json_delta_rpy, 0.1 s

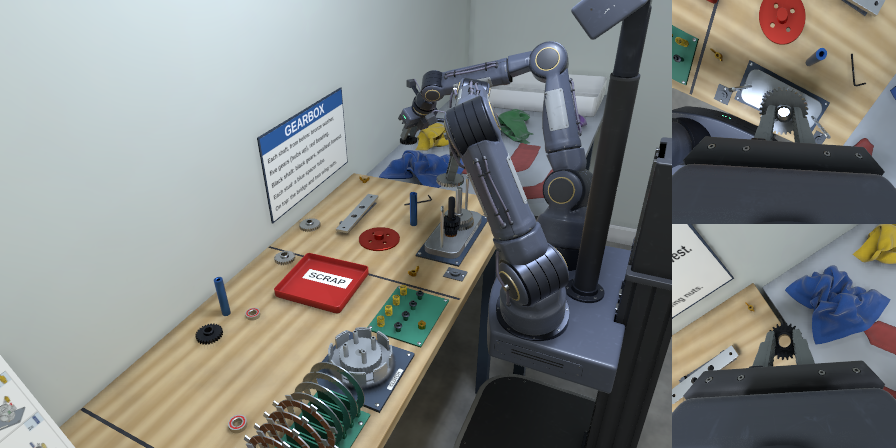R 585 -341 188, 49 -27 -83, -49 -87 0, 25. L 349 -91 202, 19 9 -98, 37 -93 -1, 24. Base. Camera -96 1165 860, 47 -71 -52, -86 -51 -9

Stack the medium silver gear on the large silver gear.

{"right": {"grip": 0.01}, "left": {"position": {"x": -3.1, "y": -6.5, "z": -9.0}, "grip": 0.01}}
